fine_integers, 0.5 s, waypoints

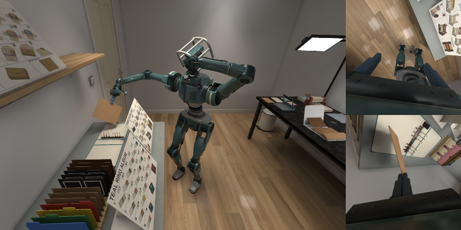R 511 -518 1062, 68 28 -68, -1 93 37, 0. L 313 163 1270, 0 0 -100, 0 -100 0, 110. Base. Camera 1075 688 1649, -65 -57 -50, -67 74 2
51071,-51783,106161,1603,23585,4555,34,31251,16313,126961,31404,27,7,11000,0,0,0

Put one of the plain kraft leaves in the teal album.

51865,-49796,99664,6379,22128,11326,0,31260,16317,126956,31406,28,3,11000,-3,27,2
